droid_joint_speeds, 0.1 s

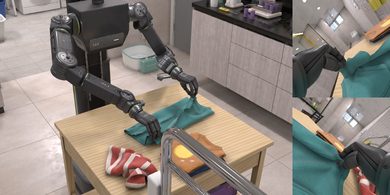R joints 78 26 -111 75 -2 -34 104, 695 -83 862, 47 12 -88, 85 22 48, 0, tips 14 35 103, 18 48 106, 3 48 105, -10 42 102, -23 44 92. L joints 21 24 -30 112 -19 -70 52, 591 190 918, 51 12 -85, -83 -21 -52, 0, tips 13 -36 104, 20 -46 106, 4 -44 105, -10 -38 102, -23 -40 91. Torso joints 718. Base. Camera 1735 -805 1776, -73 47 -50, 55 84 -1

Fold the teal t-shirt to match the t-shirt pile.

[-0.22, 0.09, 0.24, -0.04, -0.61, 0.17, 0.24, 1.00, 0.000, 0.000, 0.000, 0.000, 0.000, 0.000, 0.000, 0.000, 0.000, 0.000, 0.000, 0.000, 0.000, 0.000, 0.000, -0.22, -0.05, -0.07, 0.06, -0.51, 0.10, 0.24, 1.00, 0.000, 0.000, 0.000, 0.000, 0.000, 0.000, 0.000, 0.000, 0.000, 0.000, 0.000, 0.000, 0.000, 0.000, 0.000, 0.000, 0.000, 0.000, 0.00]
